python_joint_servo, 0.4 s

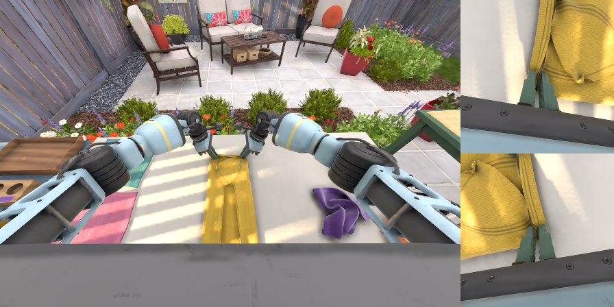R joints 88 12 -82 47 -87 68 -61, 600 -61 798, -6 38 -92, 100 1 -6, 8. L joints 86 13 -77 48 -91 71 -61, 597 71 798, -7 -38 -92, -100 0 7, 8. Torso joints 454. Base. Head 0 52. Camera 159 0 1364, 62 0 -78, 0 -100 0
right.servo_j([1.534, 0.203, -1.431, 0.814, -1.514, 1.186, -1.067])
right.gripper.move(0.008)
left.servo_j([1.496, 0.225, -1.341, 0.840, -1.588, 1.234, -1.058])
left.gripper.move(0.008)
torso.move(0.454)
base.move(0.000, 0.000, 0.000)
head.move(-0.001, 0.899)

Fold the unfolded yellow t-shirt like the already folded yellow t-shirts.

right.servo_j([1.534, 0.207, -1.435, 0.824, -1.517, 1.187, -1.059])
left.servo_j([1.496, 0.230, -1.347, 0.854, -1.597, 1.232, -1.045])
head.move(0.001, 0.898)
